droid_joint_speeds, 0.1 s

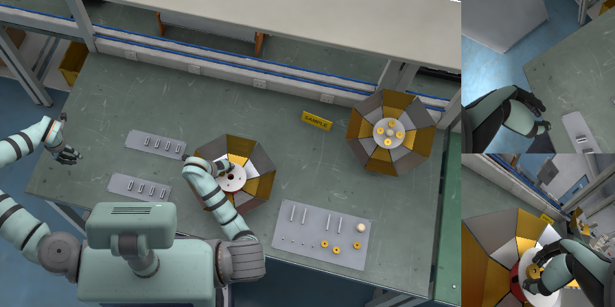R joints 20 6 -27 107 42 -159 147, 417 -167 110, 0 0 -100, 51 -86 1, 31, tips 13 17 105, 20 60 105, 6 60 105. L joints 96 80 -111 104 -97 78 -70, 429 321 217, -1 -60 -80, 15 -80 59, 16, tips 13 -25 105, 20 -54 105, 6 -54 106. Torso joints 336. Base. Camera -234 -222 1718, 41 1 -91, 0 -100 -1

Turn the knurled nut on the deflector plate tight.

[0.18, 1.09, -0.65, 0.55, 0.40, 1.04, -0.96, 0.61, 0.000, 0.000, 0.000, 0.000, 0.000, 0.000, 0.000, 0.000, 0.000, 0.00, -0.01, 0.00, 0.00, 0.00, 0.00, 0.01, 0.79, 0.000, 0.000, 0.000, 0.000, 0.000, 0.000, 0.000, 0.000, 0.000, 0.001, 0.000, 0.000, 0.00]
